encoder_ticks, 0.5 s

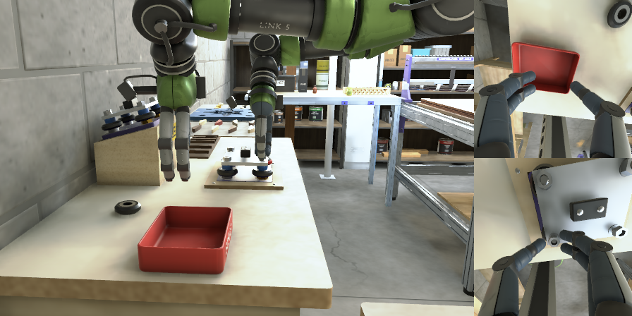R joints -19 22 62 39 -83 89, 546 11 76, 0 -1 -100, 26 -97 1, 22, tips 0 -20 145, 12 19 147, -12 19 146. L joints 25 18 76 40 -96 90, 558 368 131, 0 0 -100, 37 -93 0, 54, tips 0 36 145, 12 -35 146, -12 -35 146. Torso joints 829. Base. Camera 247 897 291, 37 -90 -24, -93 -38 0
1832,2293,2757,2497,1107,3061,22,0,-20,145,12,19,147,-12,19,146,2335,2255,2917,2505,960,3076,54,0,36,145,12,-35,146,-12,-35,146,829,0,0,2048

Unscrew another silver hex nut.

1773,2178,2917,2206,1481,3841,22,0,-19,146,12,18,147,-12,18,146,2335,2255,2915,2505,961,3076,54,0,36,145,12,-34,147,-12,-34,147,829,0,0,2048
